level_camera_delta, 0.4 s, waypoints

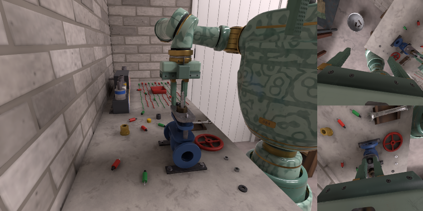R 61 167 488, 0 100 0, 99 0 16, 19. L 198 -21 174, 0 100 0, -48 0 87, 110. Base. Camera 334, 0 35 94, 100 0 0

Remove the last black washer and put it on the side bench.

R503477533500500500490 L500500500 B500500500
